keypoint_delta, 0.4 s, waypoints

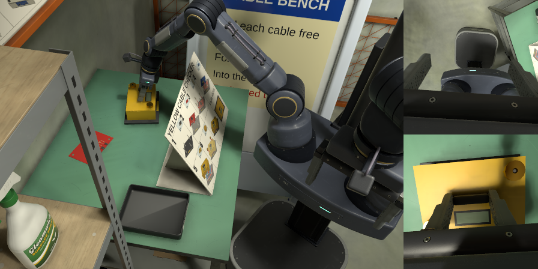R -205 903 1027, -32 95 -3, -8 0 100, 49. L 251 476 300, 0 100 0, -75 0 66, 110. Base. Camera 987, 3 74 67, 100 -4 0

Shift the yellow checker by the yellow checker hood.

R500500499500499486498499516 L502500499 B500500500
